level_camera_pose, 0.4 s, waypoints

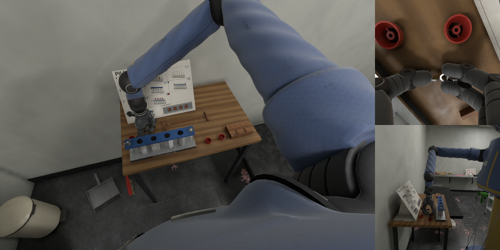R -226 778 515, -1 100 0, 35 0 93, 13, tips 0 -20 158, 15 16 160, -15 16 160. Head -22 53. Camera 784, 0 81 59, 100 0 0
R443694379499600500535500593013t500500500i500500500m500500500 E500500

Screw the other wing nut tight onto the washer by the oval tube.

R444694379499600501536500593019t500496502i500503500m500499500
